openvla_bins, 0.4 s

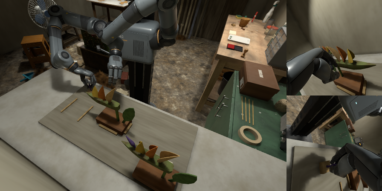R -346 -62 917, 6 90 44, 96 -17 22, 6, tips 16 35 124, 24 56 125, 6 58 124, -13 41 63. L -164 -71 729, -16 95 28, -32 -32 89, 15, tips 17 -31 123, 25 -62 125, 6 -62 124, -13 -40 67. Base. Camera 691, 4 -70 -71

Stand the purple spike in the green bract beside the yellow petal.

129 115 115 128 127 127 0 128 128 128 128 127 128 128 128 128 128 128 125 128 128 128 128 128 128 39 128 128 128 128 128 128 128 128 128 128 128 128 128 128 128
